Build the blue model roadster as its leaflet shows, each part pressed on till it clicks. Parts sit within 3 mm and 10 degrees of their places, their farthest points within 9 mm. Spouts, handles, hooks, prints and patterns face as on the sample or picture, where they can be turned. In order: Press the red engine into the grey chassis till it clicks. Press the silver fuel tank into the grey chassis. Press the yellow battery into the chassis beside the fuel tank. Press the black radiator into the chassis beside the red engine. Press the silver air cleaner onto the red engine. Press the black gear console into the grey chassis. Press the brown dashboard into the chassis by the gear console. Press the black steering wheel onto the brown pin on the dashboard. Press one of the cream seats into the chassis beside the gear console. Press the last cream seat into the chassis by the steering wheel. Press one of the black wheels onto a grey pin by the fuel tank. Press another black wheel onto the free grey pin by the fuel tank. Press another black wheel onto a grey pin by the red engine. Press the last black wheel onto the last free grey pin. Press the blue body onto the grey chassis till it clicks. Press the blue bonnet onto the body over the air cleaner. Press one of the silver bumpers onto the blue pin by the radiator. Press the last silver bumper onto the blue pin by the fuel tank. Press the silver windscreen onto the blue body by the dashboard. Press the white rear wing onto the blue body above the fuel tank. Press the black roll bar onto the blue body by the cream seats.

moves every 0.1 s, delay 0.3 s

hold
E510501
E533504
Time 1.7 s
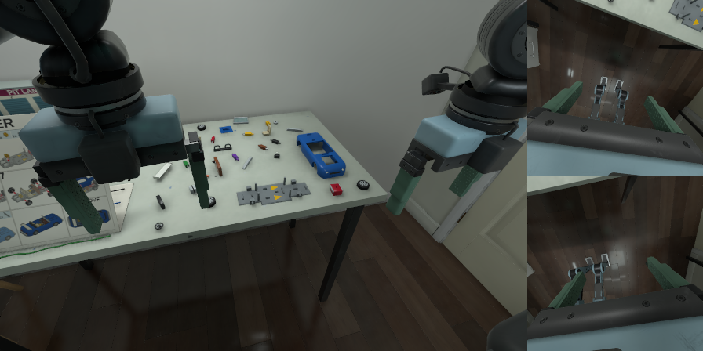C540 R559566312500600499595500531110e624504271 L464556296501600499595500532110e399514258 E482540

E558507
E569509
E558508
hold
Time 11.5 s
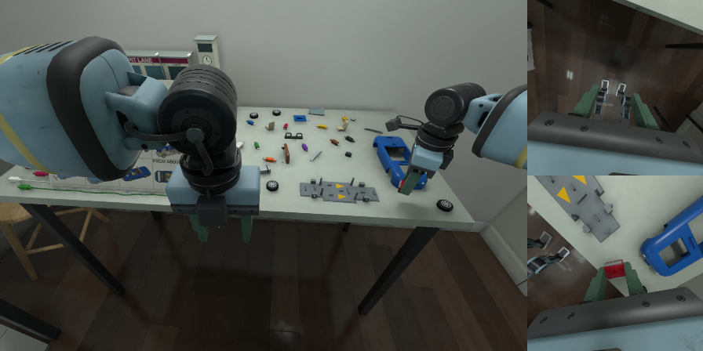C542 R584605353500600499561500579032e610542282 L481591303500600500600500498057e405532291 E500542

R479504508500533500500 L491551499500501500500
R480503508501533500500 L494532500
R481505507501531500500 L497516500
R484508506500525501500 L499506500500501500500
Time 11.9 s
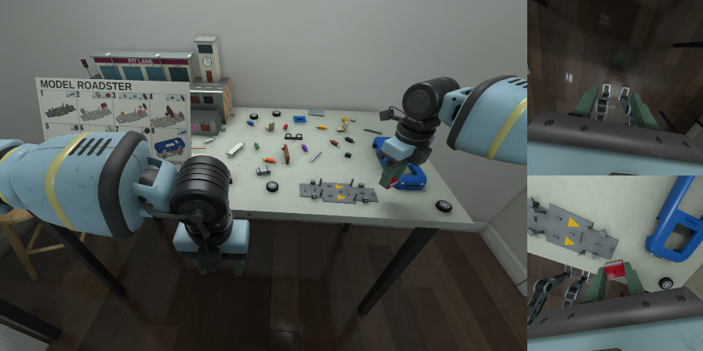C542 R574606357500600500592500539032e602543287 L476618302500600499600500496057e402547291 E500542

R489511505500518501500
R494512503500511500500
R497512501500505500500
R499508500
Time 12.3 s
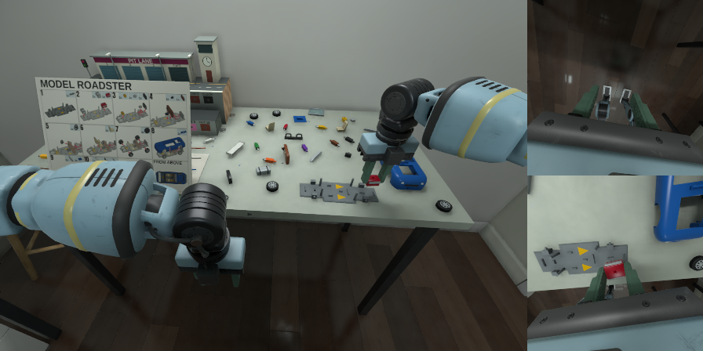C542 R567609360500600500600500498032e597545290 L475625302500600500600500495057e402550290 E500542

R500504500
hold
R500501500
hold
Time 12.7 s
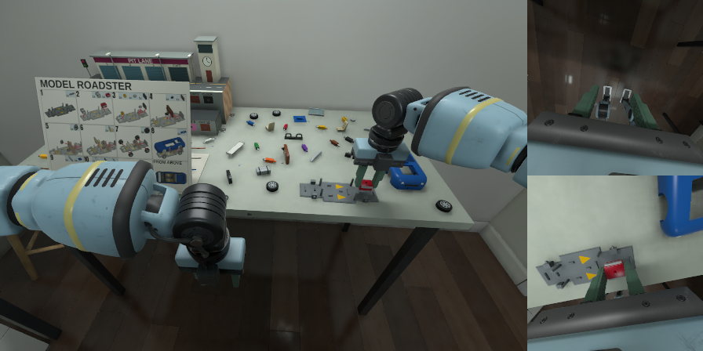C542 R565613361500600500600500491032e596547290 L475624302500600500600500495057e402550290 E500542

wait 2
R500502500500501499500
R501505500501501499500e501499501
R501508500e502499500 Le500498501
R501508499
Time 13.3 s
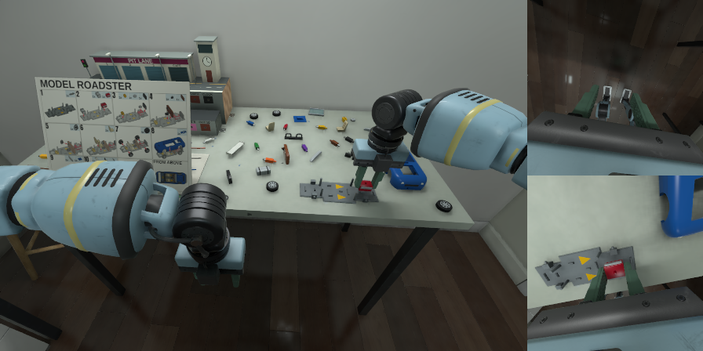C542 R565613361501600500600499490032e595548290 L475624302500600500600500495057e402550290 E500542

R500508500
R500511500
R500509500
R500509500
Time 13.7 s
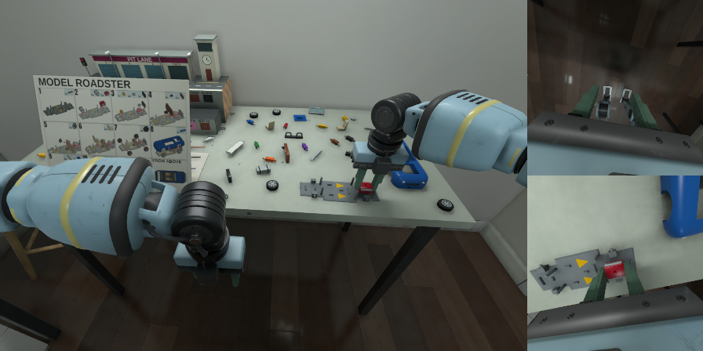C542 R566616360501600501600499490032e596547290 L475623302500600500600500495057e402548290 E500542

hold
hold
R500512500
R500514500
R500517500
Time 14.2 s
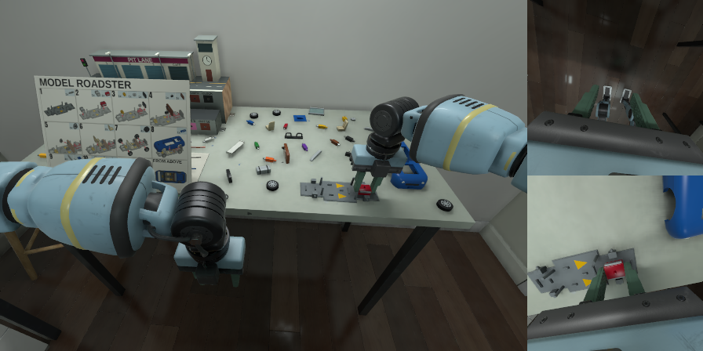C542 R566617361501600501600499490032e596548290 L475623302500600500600500495057e402548291 E500542

R500520500500500500500
hold
R500521500
hold
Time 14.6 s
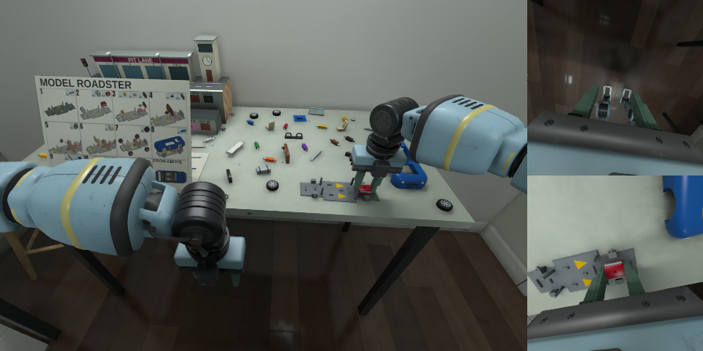C542 R566617361501600502599499490032e596548291 L475623302500600500600500495057e402548291 E500542

hold
R500522500
R500523500
R500524501
R500525500
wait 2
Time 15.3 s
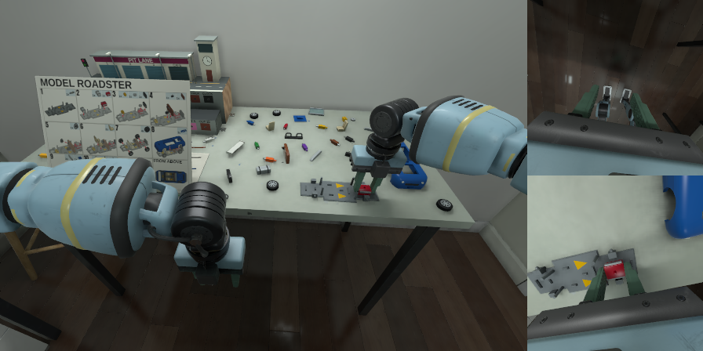C542 R566617361501600502599499490032e596548291 L475623302500600500600500495057e402548291 E500542

R500513500
R500502500499500500510
R499500500499500500509
R499498500
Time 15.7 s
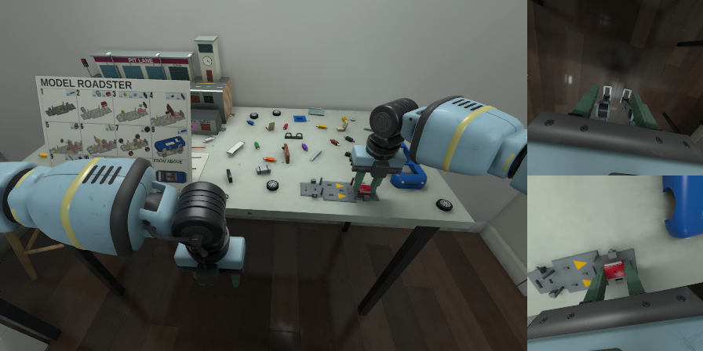C542 R566617361501600502599499490032e596548291 L475623302500600500600500495057e402548291 E500542

hold
hold
hold
hold
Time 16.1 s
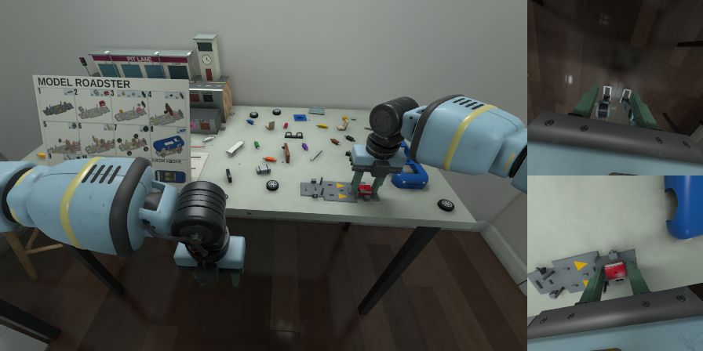C542 R566617360501600501599499490041e596548290 L475623302500600500600500495057e402548290 E500542

R500496500
R500491500
R501485499500498500500
R502480499500494500496
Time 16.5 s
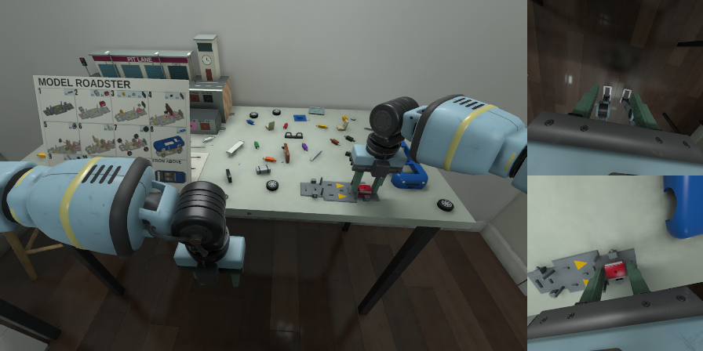C542 R566616360501600501599499490041e596548290 L475623302500600500600500495057e402548290 E500542

R503479498500488500500e505487497
R504481496500481500500
R507485496500474499500
R509489495499470499500
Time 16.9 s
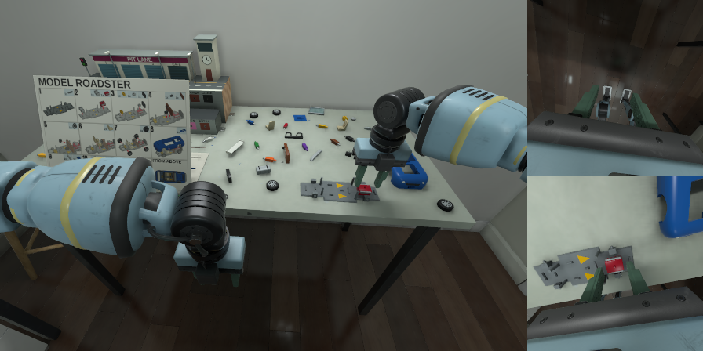C542 R566609360501600501600499496037e598544289 L475623302500600500600500495057e402548290 E500542

R508490495499468500500
R509491495500467500500e509493495
R509491494500466499500
R509491494499466499500
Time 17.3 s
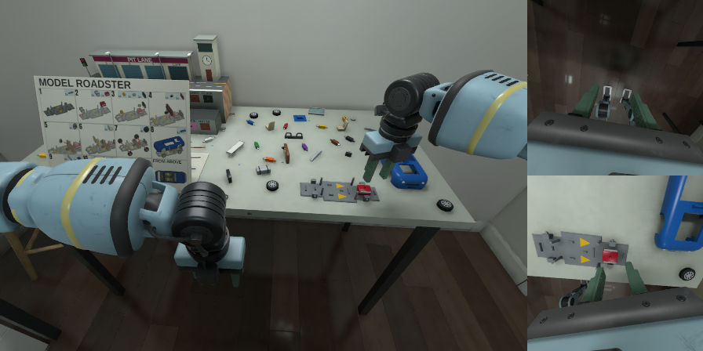C542 R569603358501600501593499536037e601542287 L475623302500600500600500495057e402548290 E500542

R509491494499466500500
R508491495500467500500
R508492495500470500500
R506494496499475500500
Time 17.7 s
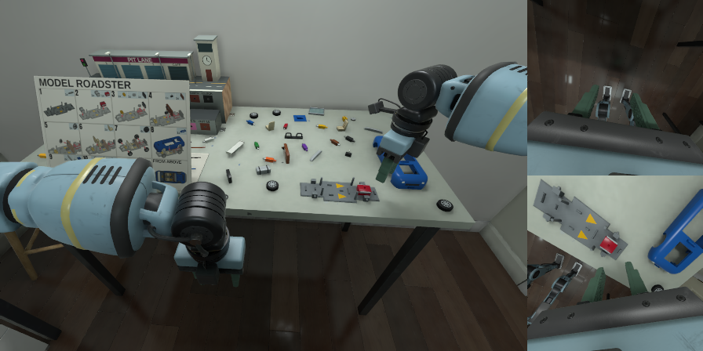C542 R573599356501600501563499578037e605540285 L475623302500600500600500495057e402548290 E500542

R505496497500482499500e503494498
R503497498500489499500e502495498
R501498499500495500500
hold
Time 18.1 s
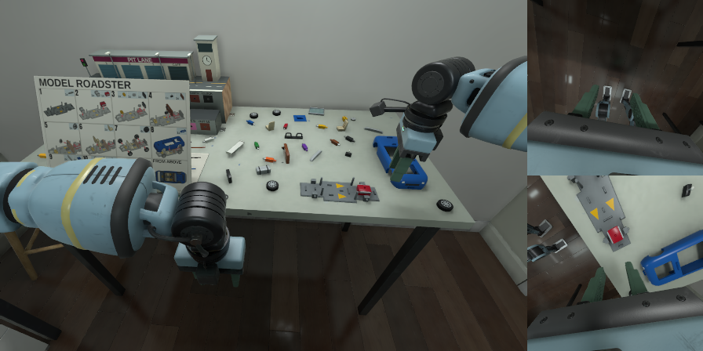C542 R576596354500600500526500597037e608538283 L475623302500600500600500495057e402548290 E500542

hold
hold
R500495501e500506500 L500495500501500500500e498503498
R500486501e499509500 L500487501e497503496
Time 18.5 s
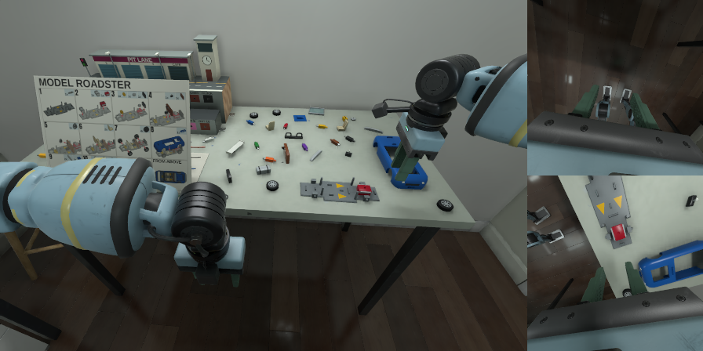C542 R577595353500600501519499598037e608538282 L475623302500600500600500495057e402548290 E500542

R501478500501500500500e497505500 L500479501e497499494
R501472500e495499500 L500474501e498493494
R500472500e493494500 L500474501e499488494
R500477500e493491500 L500477500501499500500e499486494
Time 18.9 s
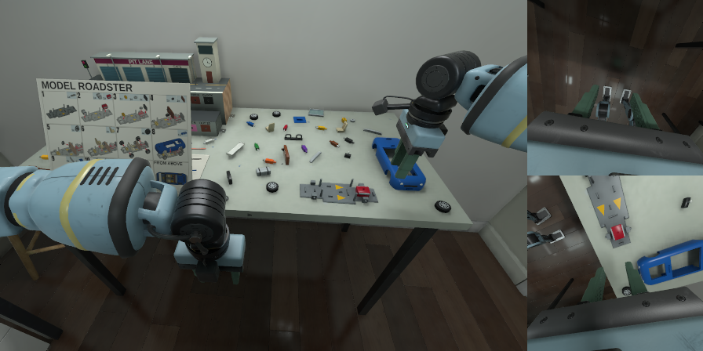C542 R577593355500600501519499598037e608545284 L475622303500600501600500495057e401553290 E500542

R500481501e493489499 L500480500e500486494
R500481500e492489499 L500481499500500500500e500486494
R500481500e492489498 L500482500e501486493
R500485500e490491498 L500484500e501488492
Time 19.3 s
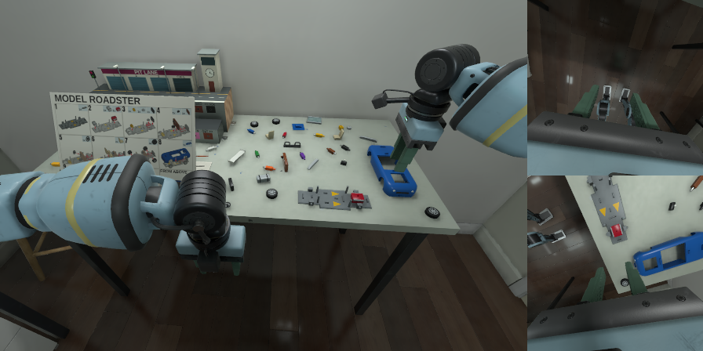C542 R577592358500600501519499598037e606551287 L475621307500600502600500496057e400557292 E500542

R500492500e488493497 L500490499499500500500e502490491
R500502500499500500500e490501498 L500499498498500500500e502499494
R500505500e495505500 L500503498
hold
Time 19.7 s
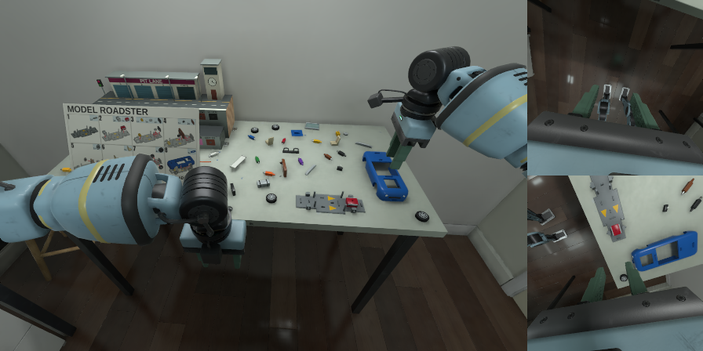C542 R577596364500600501519499598037e600558292 L475625313500600501600500495057e401562293 E500542

hold
hold
hold
B503498502
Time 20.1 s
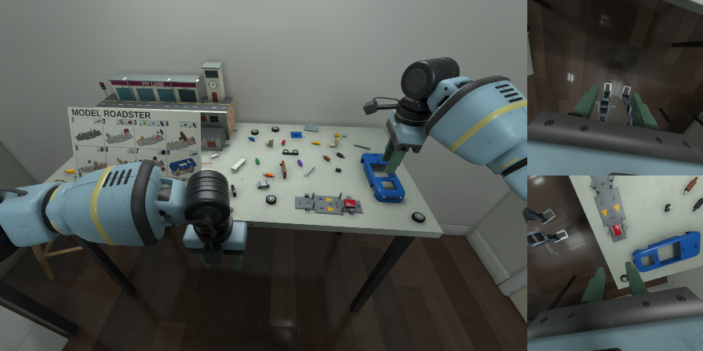C542 R577599364500600500519500598037e599560292 L475627313500600500600500495057e401564293 E500542

B509493504
B515488507
B522484510
B528480514
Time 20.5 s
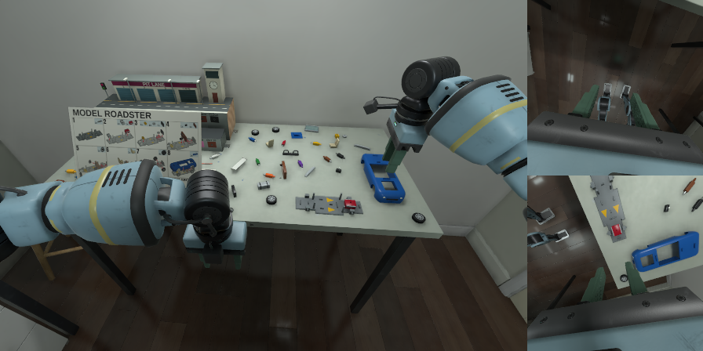C542 R577598365500600501519499598037e600560293 L475627313500600500600500495057e402564294 E500542

B532477516
B536474518
B541471520
B544468521
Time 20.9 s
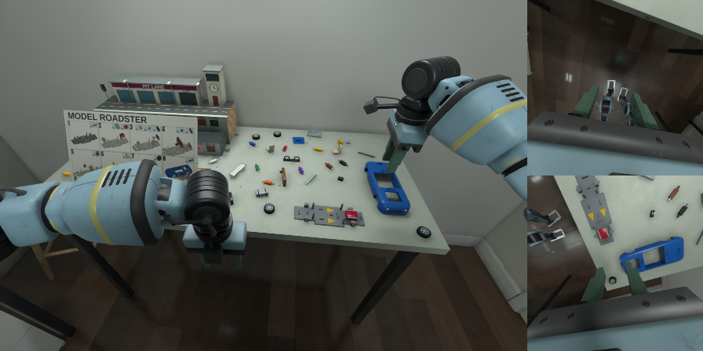C542 R577599364500600500519499598037e599560292 L475627313500600500600500495057e401564293 E500542

B547466522
B549465524
B550465525
B550465524
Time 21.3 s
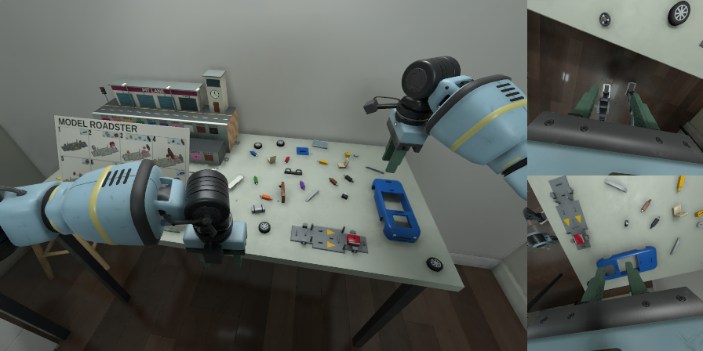C542 R577599364500600500519500598037e599560292 L475627313500600500600500495057e401564293 E500542

B549465524
B547466523
B545468522
B543469521
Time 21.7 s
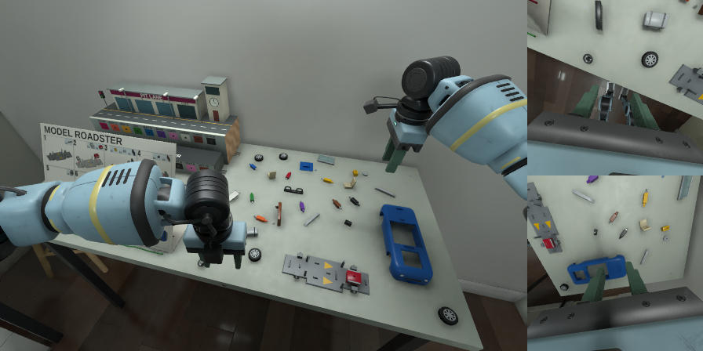C542 R577599364500600500519500598037e599560292 L475627313500600500600500495057e401564293 E500542

B539472519
L500500500 B534475516
B529479514
B523483512
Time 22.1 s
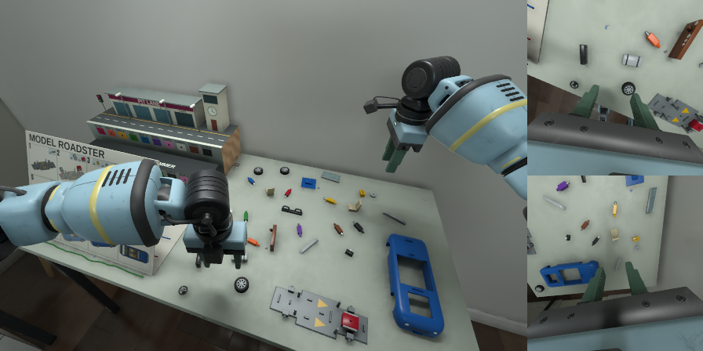C542 R577599364500600500519500598037e599560292 L475627313500600500600500495057e401564293 E500542

B517487509
B512491506
hold
hold
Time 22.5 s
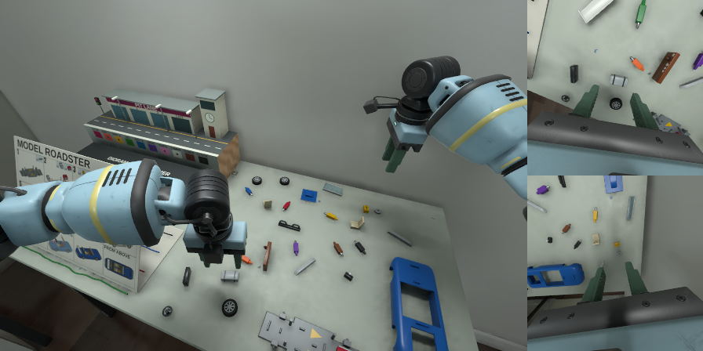C542 R577599364500600500519500598037e598560291 L475627313500600500600500496057e400564292 E500542

hold
hold
hold
hold
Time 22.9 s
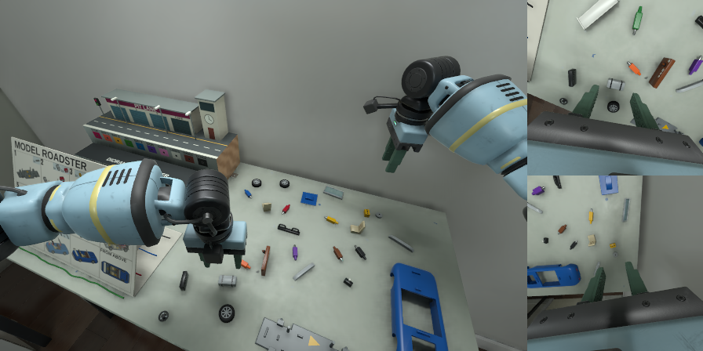C542 R577599364500600500519500598037e599560292 L475627313500600500600500495057e401564293 E500542

hold
hold
R500507500 L500502499
R500517500 L501506498
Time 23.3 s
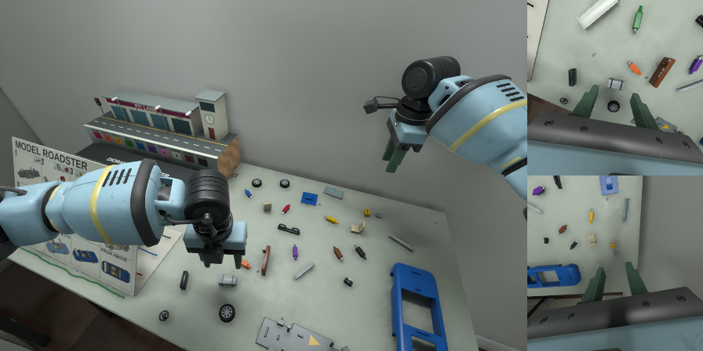C542 R577599364500600500519500598037e599560292 L475627313500600500600500495057e401564293 E500542

R500532500 L502509497
R500544499 L502510497
R500554499 L501509498
R501556500500501500500 L501506499
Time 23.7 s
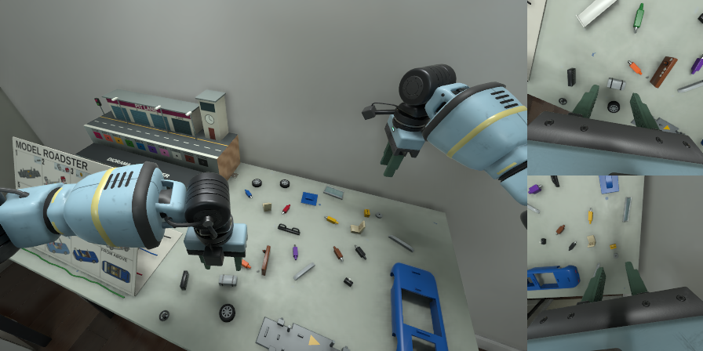C542 R577606364500600500519500598037e599564292 L475629312500600500600500495057e401565293 E500542

R500542500
R500524500
R499510499
R500503499
